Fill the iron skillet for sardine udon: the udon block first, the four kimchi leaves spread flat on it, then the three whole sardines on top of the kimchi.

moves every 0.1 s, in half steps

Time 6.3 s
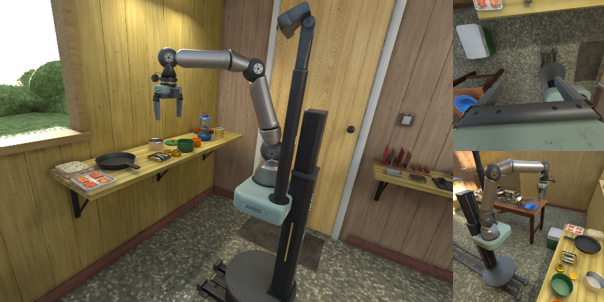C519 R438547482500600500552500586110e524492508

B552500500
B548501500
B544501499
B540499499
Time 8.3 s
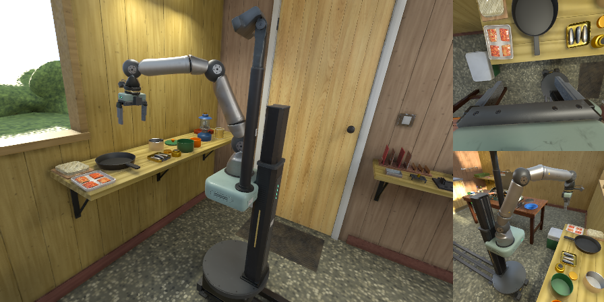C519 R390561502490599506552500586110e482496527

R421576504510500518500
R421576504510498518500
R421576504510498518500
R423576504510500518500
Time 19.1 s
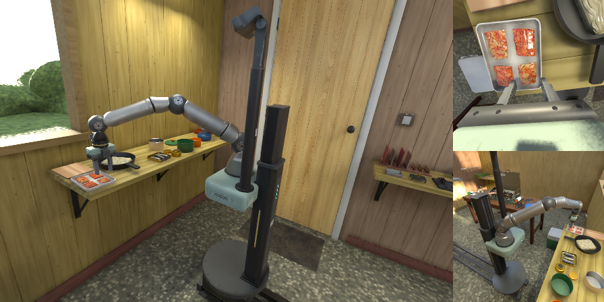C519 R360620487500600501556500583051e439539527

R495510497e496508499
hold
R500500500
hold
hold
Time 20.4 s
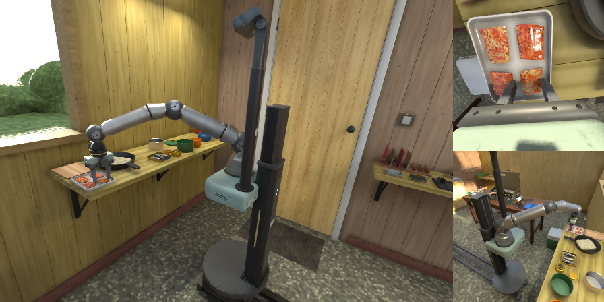C519 R358629486500600501556500583051e436545525

R504492507
R506502507
R503510503
R500514502
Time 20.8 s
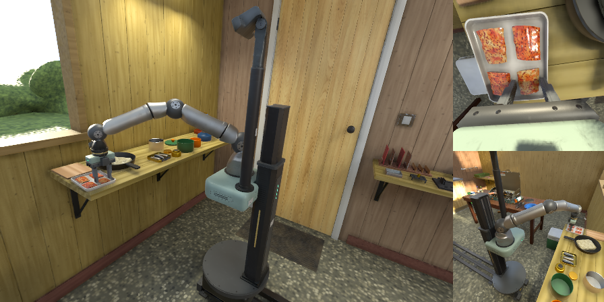C519 R359629487500600501556500583051e436543526

R500512500
R500510500
hold
hold
R500502500500500500497
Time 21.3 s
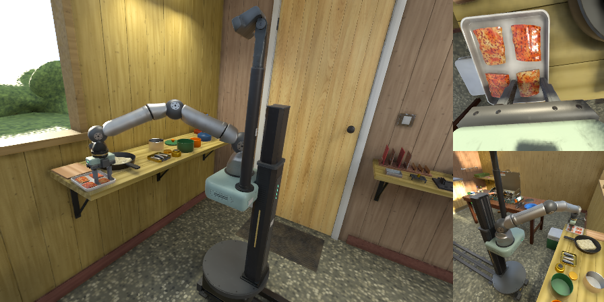C519 R359630487500600500556500583051e436544526

R500500500
hold
R500500500500500500497
hold
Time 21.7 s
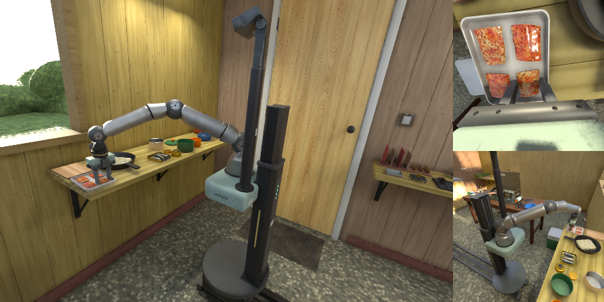C519 R359630487500600500556500583045e436544526

R500500500500500500497
hold
R500498500500500500497
R500492500
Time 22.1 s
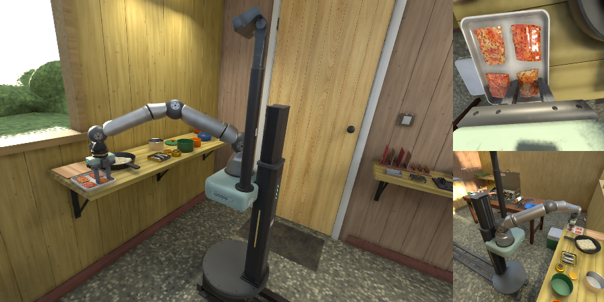C519 R359630487500600500556500583039e436544526

R502480500
R504456501
R508438508500498500500
R507446537500490500500
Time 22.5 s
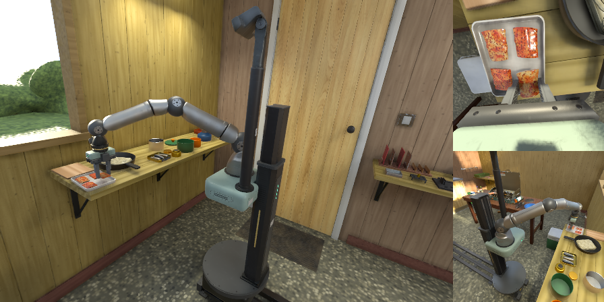C519 R360622488499600500555500583039e438539527

R502468571500480498500
R498486595500474498497e511492563
R498494603500472500496e512496569
R496500608500470500500
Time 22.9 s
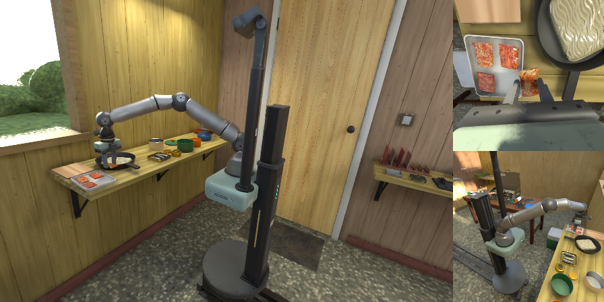C519 R360617507500600500540500592036e441536540

R496500606500470500500
R496500608500472500500
R496500608500472500500
R496500604502470500500
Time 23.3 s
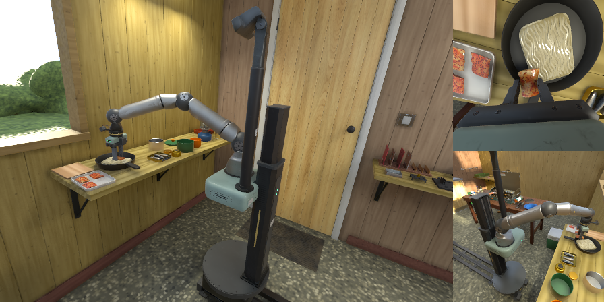C519 R359617530500600500518500598036e444536552

R496502596502472500500
R497504575500478500500
R496508552500484500500e501520529
R493516532
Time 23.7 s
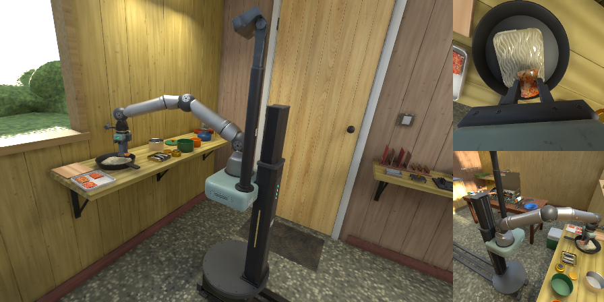C519 R358618547500600500501500600036e445540560

R495522522
R496514511
R499504502
hold
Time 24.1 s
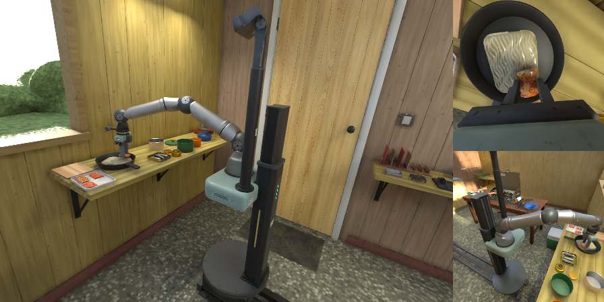C519 R357621550500600500500500600036e445542561

hold
hold
R500508500
R500516500
R500518500
